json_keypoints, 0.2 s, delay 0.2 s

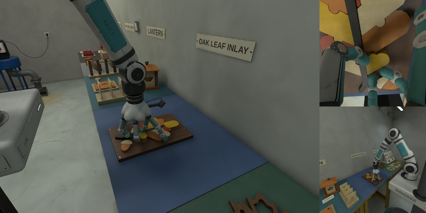R 464 50 29, 1 -1 -100, -84 -54 -1, 27, tips 0 -22 133, 100 -32 139, 13 17 133, -13 17 133, -102 -33 138. Base. Camera 330 -461 439, 35 80 -48, 92 -40 -1
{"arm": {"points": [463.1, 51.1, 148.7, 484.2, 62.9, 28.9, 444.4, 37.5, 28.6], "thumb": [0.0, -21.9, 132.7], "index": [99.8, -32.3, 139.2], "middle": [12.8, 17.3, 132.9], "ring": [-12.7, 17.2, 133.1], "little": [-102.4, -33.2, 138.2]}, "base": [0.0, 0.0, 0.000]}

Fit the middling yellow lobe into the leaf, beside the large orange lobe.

{"arm": {"points": [463.5, 51.1, 146.8, 484.8, 63.0, 27.0, 444.9, 37.5, 26.7], "thumb": [0.0, -22.9, 132.7], "index": [100.2, -32.5, 138.9], "middle": [12.8, 18.3, 132.9], "ring": [-12.7, 18.2, 133.1], "little": [-102.7, -32.9, 138.1]}, "base": [0.0, 0.1, 0.000]}
